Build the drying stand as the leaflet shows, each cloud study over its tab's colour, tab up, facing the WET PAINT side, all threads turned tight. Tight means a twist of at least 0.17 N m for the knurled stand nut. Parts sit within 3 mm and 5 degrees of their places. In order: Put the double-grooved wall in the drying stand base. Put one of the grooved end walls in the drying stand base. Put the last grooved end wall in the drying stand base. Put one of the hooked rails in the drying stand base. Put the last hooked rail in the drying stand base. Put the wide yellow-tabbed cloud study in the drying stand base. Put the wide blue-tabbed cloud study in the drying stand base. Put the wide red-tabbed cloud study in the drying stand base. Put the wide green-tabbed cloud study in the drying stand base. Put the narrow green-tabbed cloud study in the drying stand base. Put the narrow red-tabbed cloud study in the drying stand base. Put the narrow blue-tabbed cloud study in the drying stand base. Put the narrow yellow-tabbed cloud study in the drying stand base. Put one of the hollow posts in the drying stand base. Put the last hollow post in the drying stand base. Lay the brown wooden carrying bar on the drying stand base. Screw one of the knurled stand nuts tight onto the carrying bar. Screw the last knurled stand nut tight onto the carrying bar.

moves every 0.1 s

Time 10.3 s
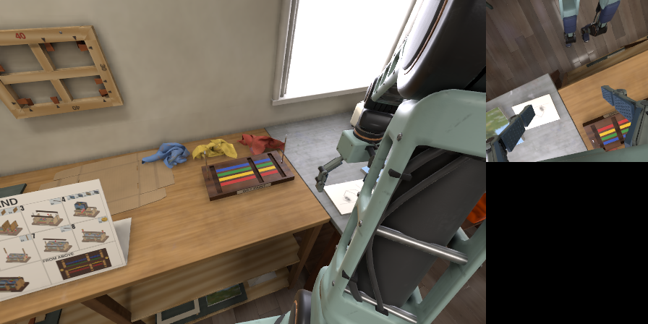C542 R571616351499600500401499486138e536504282

hold
R500497500
R500491500e500491500
R500484500e500483501
R500483500e500480501
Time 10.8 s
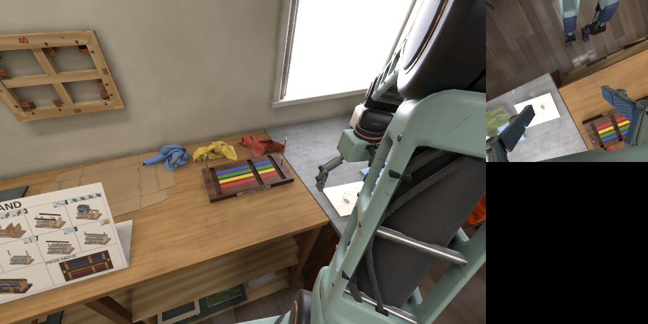C542 R571615351499600500401499486138e536505282

R500489500e501487501
R500495500
hold
hold
hold
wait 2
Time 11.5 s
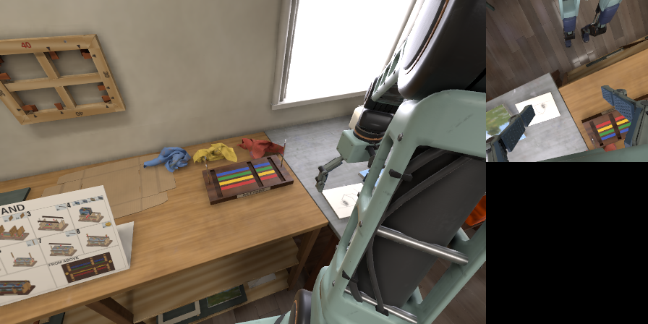C542 R571616351499600500401499486138e536504282

B500502501
B500505501
B501509502
B501512503
B501515503
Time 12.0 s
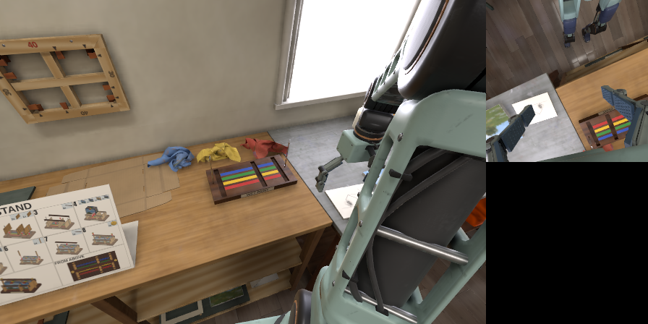C542 R571616351499600500401499486138e537504282

B501517504
B502520505
B502523505
B502526505
B502528506
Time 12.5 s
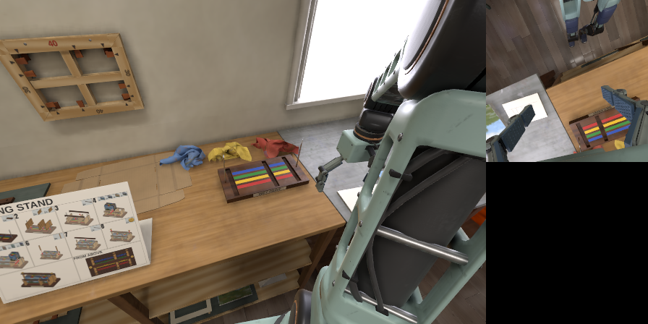C542 R571616351499600500401499486138e537504282

B502530507
B502531508
B503533508
B503535508
B503537508
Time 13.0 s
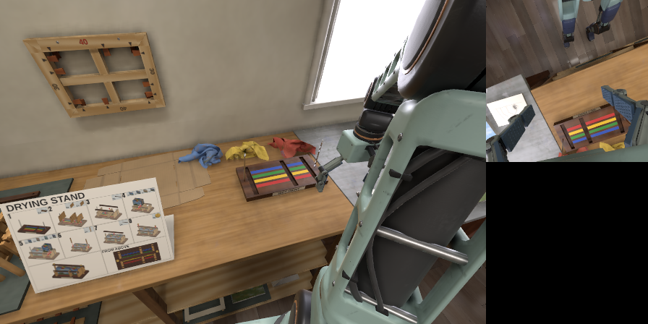C542 R571616351499600500401499486138e538504282

B503537509
B503538509
B503539509
B503540509
B502540509
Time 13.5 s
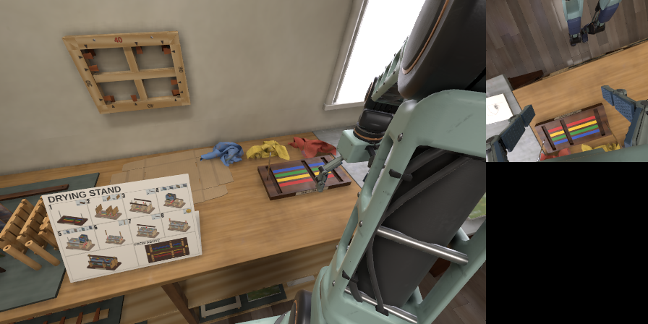C542 R571616351499600500401499486138e538504282

B502539509
B503539509
B503539509
B503538509
B503537509
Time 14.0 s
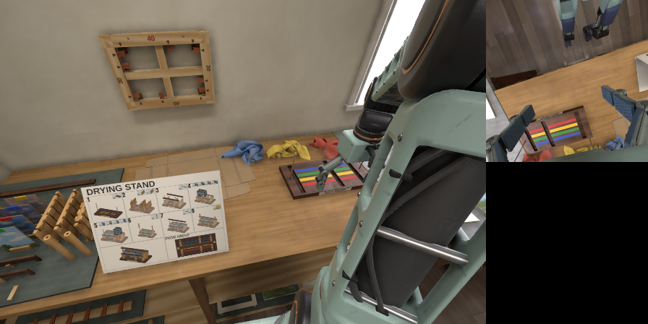C542 R571616351499600500401499486138e538504282

B503536508
B503534508
B502533508
B502530507
B502529506
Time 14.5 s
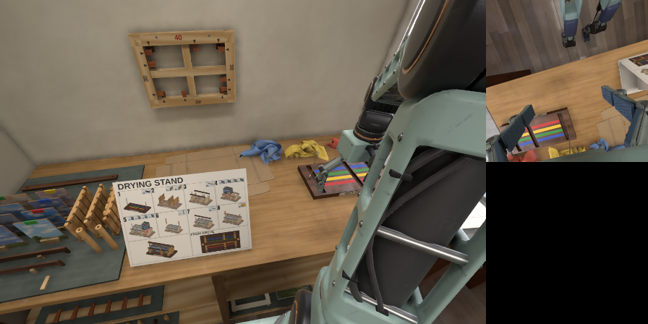C542 R571616351499600500401499486138e538504282

B502526506
B502524506
B502521505
B501518504
B501516503
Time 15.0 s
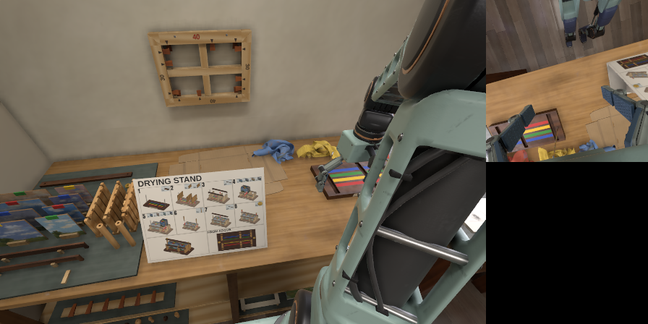C542 R571616351500600500401499486138e537504282

B501513503
B501510502
B501506502
B500503501
hold
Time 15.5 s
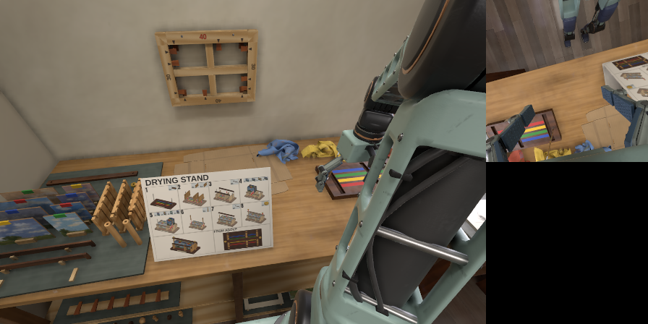C542 R571616351499600500401499486138e536504282

hold
hold
hold
R482498502500500500460
R462495504500500500460
R449494505500500500460
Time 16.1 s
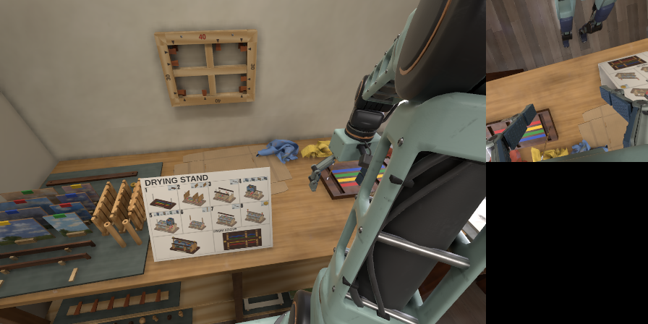C542 R563615352499600500401499486129e534504280

R446493505500500500460
R446494505500500500460
R445493506500500500460
R444493506500499501460
R445493506500499501467
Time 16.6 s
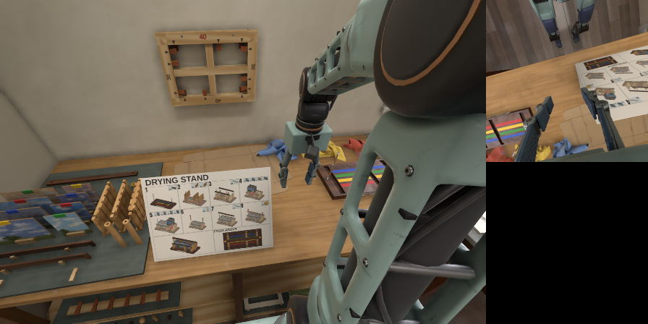C542 R534611355500600500401500485058e528503276

R445494505
R445494505
R444494506
R444493506
R445494505
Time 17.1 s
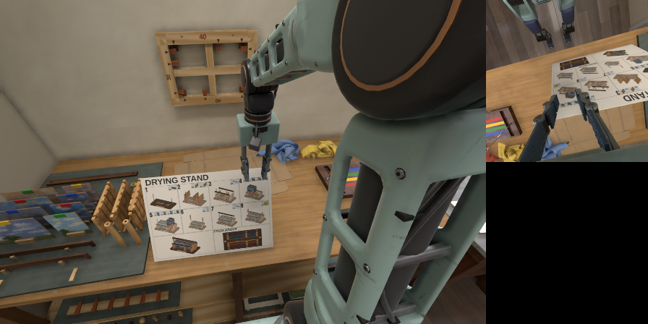C542 R504608358500600500401500485040e524503280

R445494506
R444494506
R445494506
R445493505
R444493505
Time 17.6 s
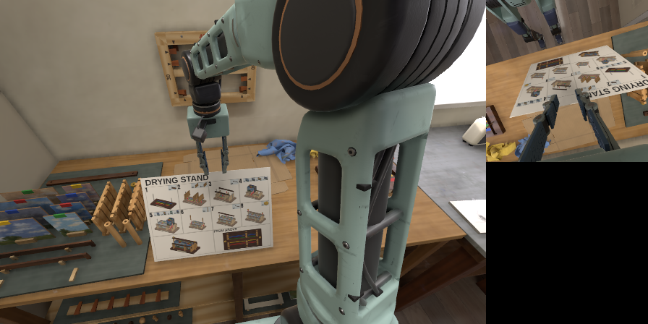C542 R477604361500600499401500485040e516507289

R445494505
R445495506
R445496506
R444497506
R444498505
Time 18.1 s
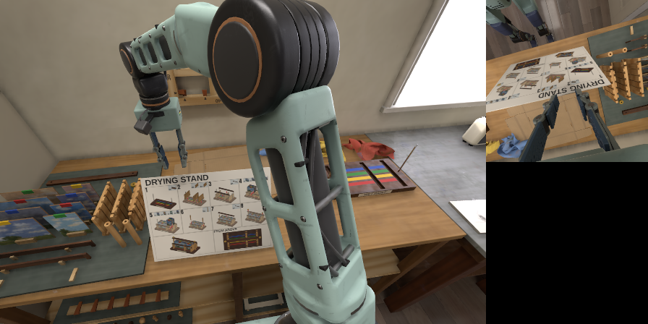C542 R444601364501600499401500485040e503515301

R444499505
R444502506
R444505506
R445508506
R447513505
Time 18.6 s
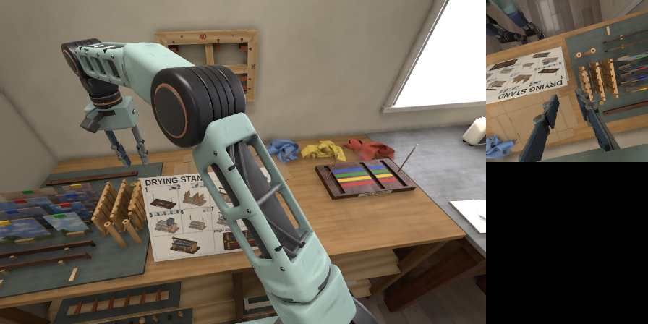C542 R414603367501600499401501485040e482533311

R452523503
R460534502
R474544504
R485551505
R494554504
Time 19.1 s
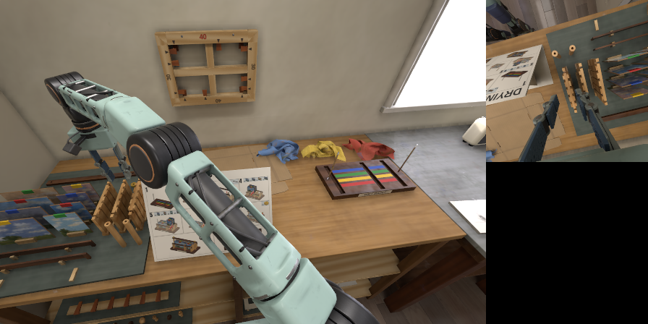C542 R396622368501600499401500485040e466555316

R498554501501499501500
R500548500
R500539500
R500522501500500501500
R500507500
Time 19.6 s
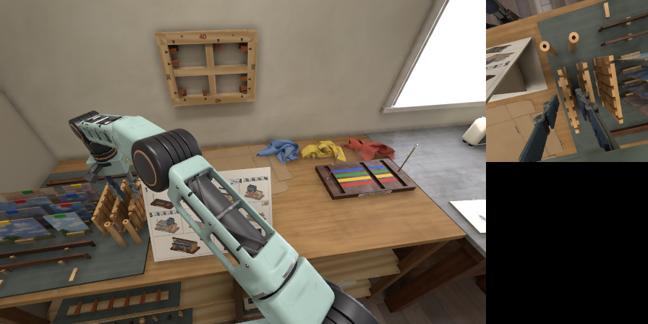C542 R396645368500600500401500484040e466559317

hold
hold
R501511500
R502521499499500500500
R502524500
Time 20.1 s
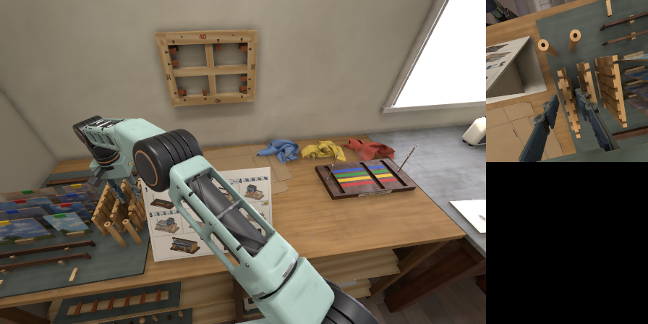C542 R396650368500600499401499484040e465560318

R501519500
R500512500
R500507500
hold
hold
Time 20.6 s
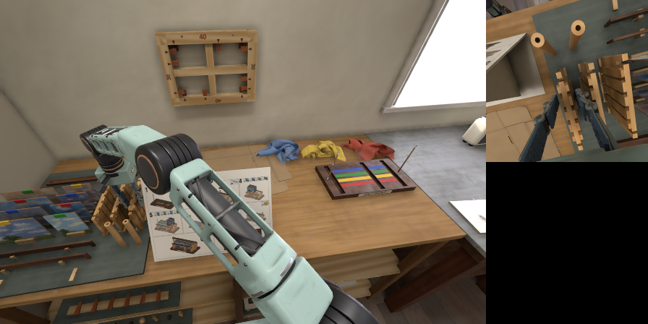C542 R396656368500600499401499484040e465563319

R500500500500500500472
hold
hold
hold
hold
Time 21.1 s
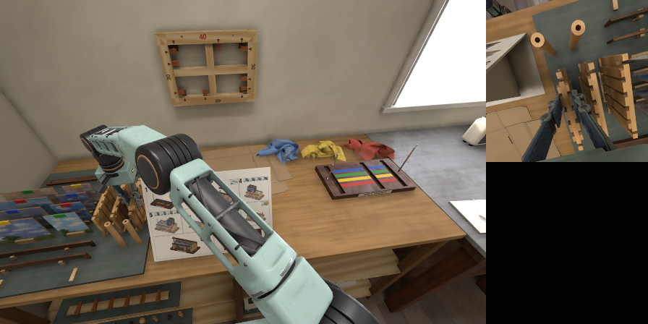C542 R396656368500600499401499484021e465563319

hold
hold
hold
R500481500
R500461500
R500446500
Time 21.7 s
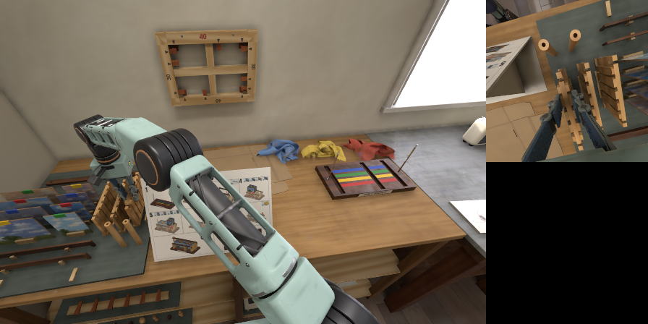C542 R396645368499600499401499484021e466559318

R500444499
R500443500
R501443499
R504444497
R507445494
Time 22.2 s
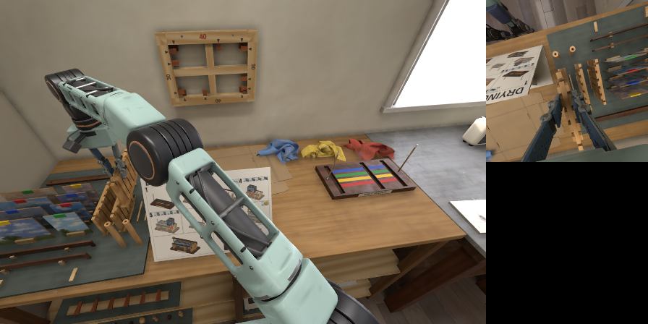C542 R398615367499600499401499484021e467552315

R512445492
R517447492
R522449495
R526452499
R533456506
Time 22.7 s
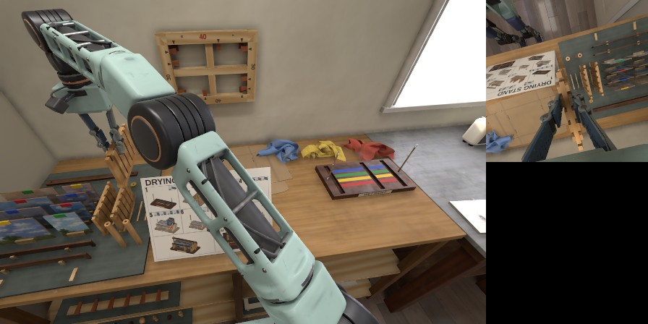C542 R409587365499600499401499484021e473540312

R539463512
R546473510500501500500e537468498
R552483504
R556490500
R556494500
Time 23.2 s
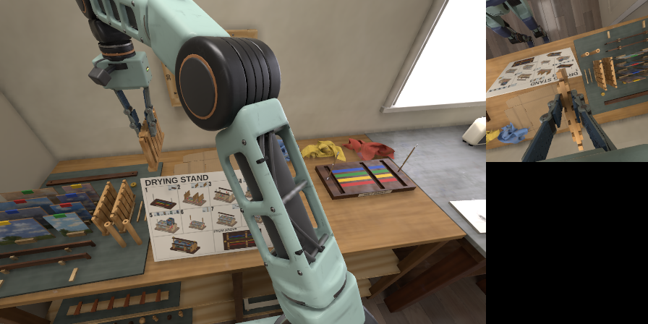C542 R435576368499600499401499485021e494522308

R557497501500500499500
R557498501
R557498500
R557498500
R556498500
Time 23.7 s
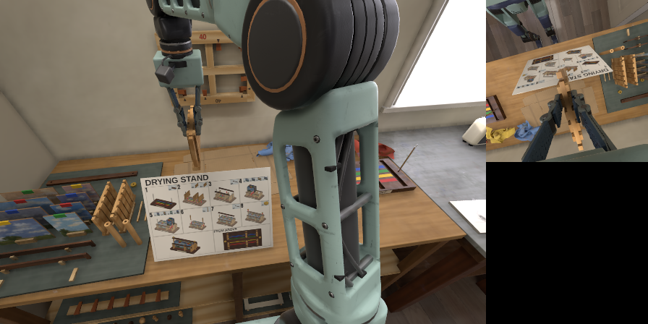C542 R466576368499600499401499485021e512510296

R557498500
R556499500
R556501500
R557503501
R557505500
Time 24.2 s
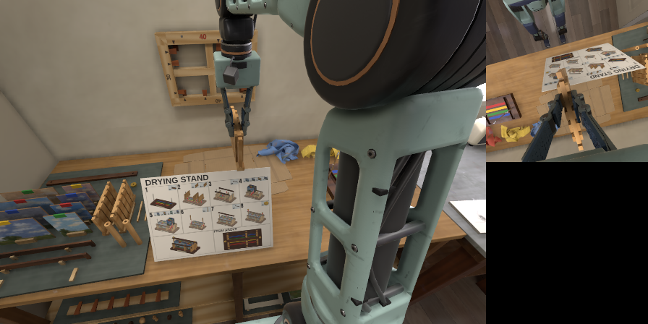C542 R497577369499600499401499485021e522505286

R555508500
R554512500
R554517500
R552521501
R549526501
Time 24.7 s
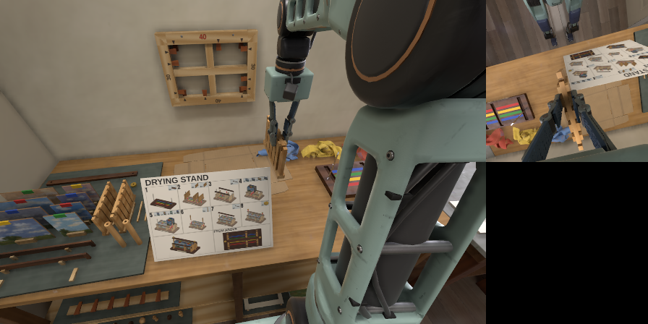C542 R526586369499600499401499485021e527504282

R545532500500501499500
R541538500
R535543500
R528548500
R521551500
